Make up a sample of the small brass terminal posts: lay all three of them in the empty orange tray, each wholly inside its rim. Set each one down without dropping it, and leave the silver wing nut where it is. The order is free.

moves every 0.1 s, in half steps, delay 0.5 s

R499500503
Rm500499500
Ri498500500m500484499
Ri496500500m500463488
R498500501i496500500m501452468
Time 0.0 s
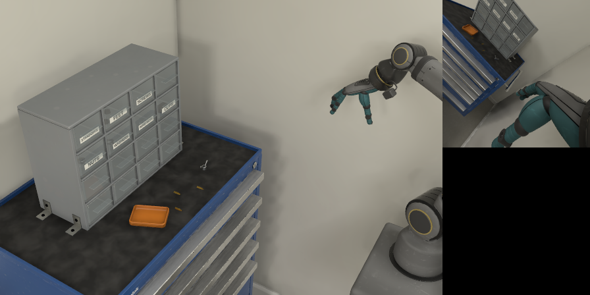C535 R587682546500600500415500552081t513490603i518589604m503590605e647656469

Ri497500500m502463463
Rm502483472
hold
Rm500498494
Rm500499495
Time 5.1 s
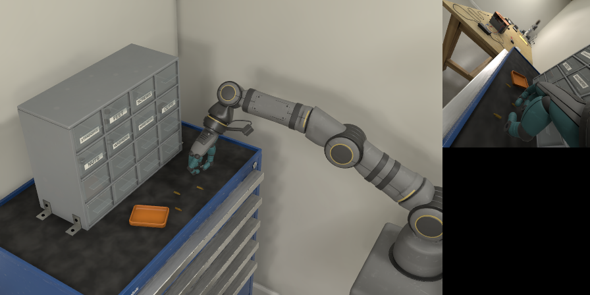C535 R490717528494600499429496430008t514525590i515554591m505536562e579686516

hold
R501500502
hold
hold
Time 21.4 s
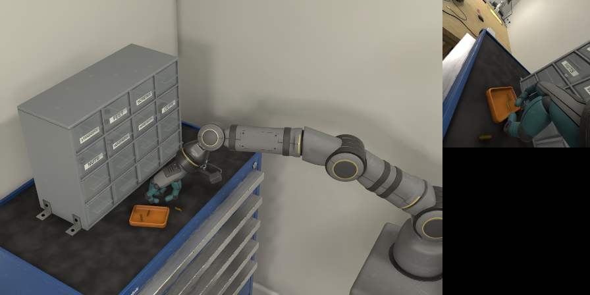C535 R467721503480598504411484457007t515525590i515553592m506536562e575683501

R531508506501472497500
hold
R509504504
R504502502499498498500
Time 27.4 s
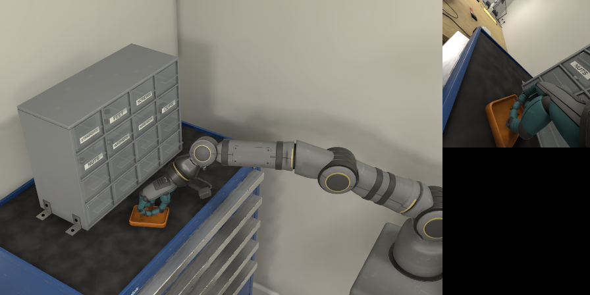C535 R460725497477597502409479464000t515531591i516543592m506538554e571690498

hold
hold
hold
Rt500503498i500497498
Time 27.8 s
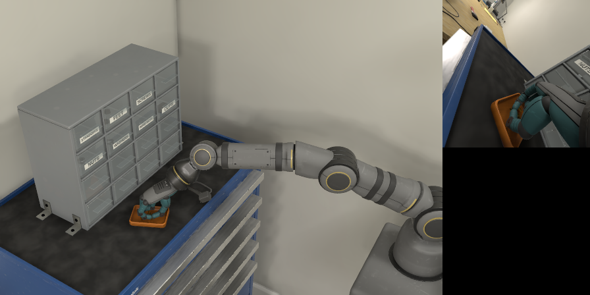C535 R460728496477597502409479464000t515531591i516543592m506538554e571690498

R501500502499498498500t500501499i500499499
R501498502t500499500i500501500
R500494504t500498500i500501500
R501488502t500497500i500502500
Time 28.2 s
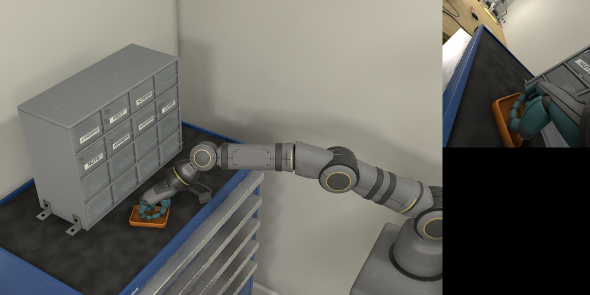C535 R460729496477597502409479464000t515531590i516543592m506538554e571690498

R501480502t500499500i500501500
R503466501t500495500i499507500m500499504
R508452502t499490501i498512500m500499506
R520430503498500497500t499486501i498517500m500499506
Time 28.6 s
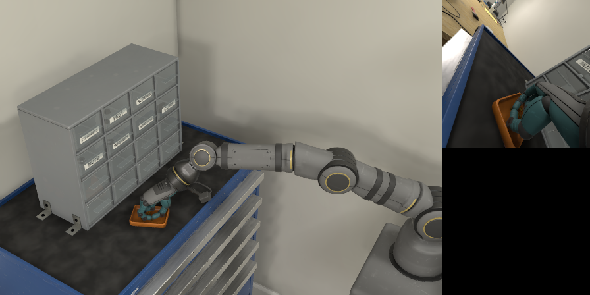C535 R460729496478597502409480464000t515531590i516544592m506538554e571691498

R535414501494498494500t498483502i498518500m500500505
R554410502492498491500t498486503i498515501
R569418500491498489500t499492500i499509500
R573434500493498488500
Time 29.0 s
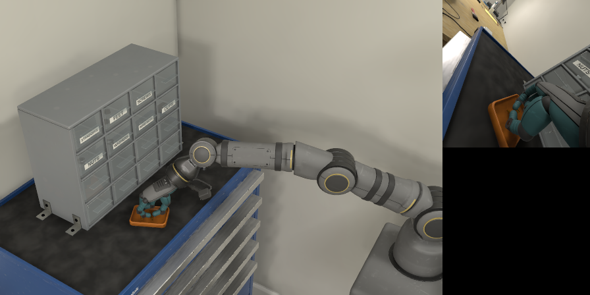C535 R460726496478597502409480464001t515529590i516546592m506537554e570691498

R571448499494498490500t500499499
R556466501
R542476501497500495500
R523488501498500497500
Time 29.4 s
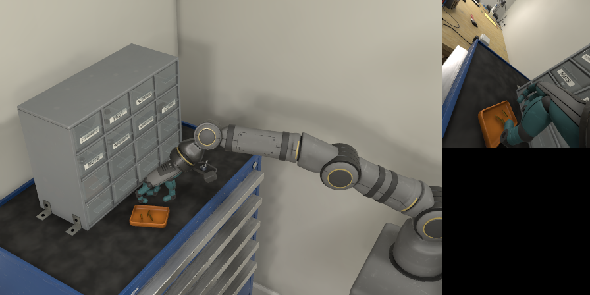C535 R464713496480598499409481463028t513511592i513566592m506536561e573686498

hold
hold
R501498502
hold
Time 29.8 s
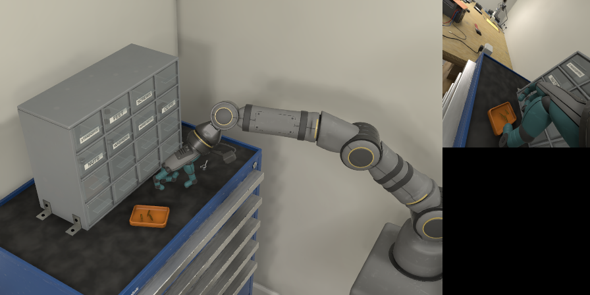C535 R477703496486599495408485463033t513508592i513570592m506537562e583672498

hold
hold
hold
hold
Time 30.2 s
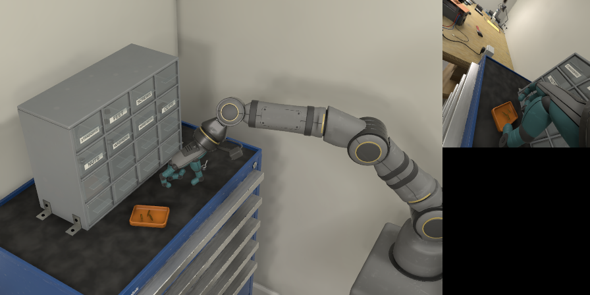C535 R479702496487599495408486463033t513508592i513570592m506537562e585669498

hold
hold
hold
hold
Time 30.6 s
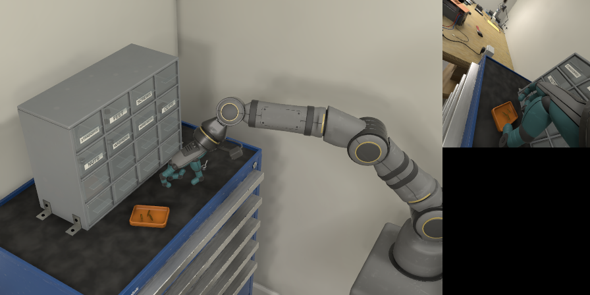C535 R480702496488599495408486463033t513508592i513570592m506537562e585669498

hold
hold
hold
hold
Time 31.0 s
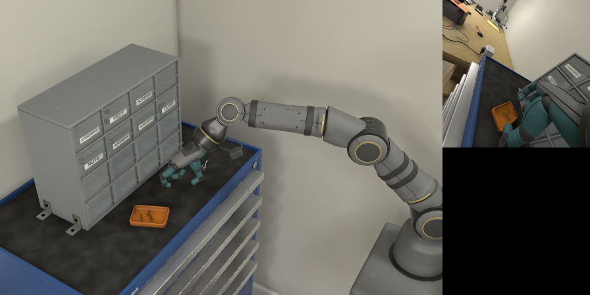C535 R480702496488599495408486463033t513508592i513570592m506537562e585669498

done
